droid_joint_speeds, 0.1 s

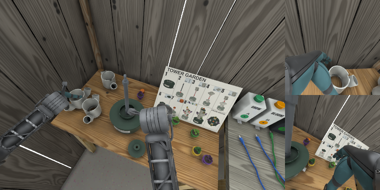R joints 13 14 -35 118 -3 -91 37, 479 -84 251, 0 0 -100, 100 0 0, 96, tips 15 -12 123, 21 106 124, 4 106 125, -13 107 122. L joints -25 12 2 122 -31 -77 131, 394 415 162, 66 8 -75, 29 -95 15, 96, tips 15 17 120, 21 -111 121, 4 -112 123, -13 -113 119. Torso joints 491. Base. Camera 202 -142 779, 54 28 -79, 52 -85 5

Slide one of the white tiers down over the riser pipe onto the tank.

[0.01, -0.01, -0.01, 0.00, 0.00, -0.02, 0.00, 0.00, 0.000, 0.000, 0.000, 0.000, 0.000, 0.000, 0.000, 0.000, 0.000, 0.000, 0.000, 0.000, 0.44, 0.14, -0.28, -0.59, -0.34, -0.59, 0.46, 0.00, 0.000, 0.000, 0.000, 0.000, 0.000, 0.000, 0.000, 0.000, 0.000, 0.000, 0.000, 0.000, -0.006, 0.000, 0.000, 0.00]
